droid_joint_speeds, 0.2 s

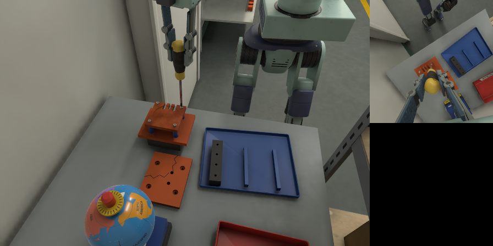R joints 45 24 4 94 -2 61 163, 409 -335 270, 0 -1 -100, 38 92 0, 32. Torso joints 396. Base. Camera 902 -241 589, -65 -12 -75, -15 99 -3

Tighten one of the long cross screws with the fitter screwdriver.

[0.08, 0.00, 0.11, -0.10, -0.09, 0.10, -0.74, 0.83, 0.000, 0.000, 0.000, 0.00]
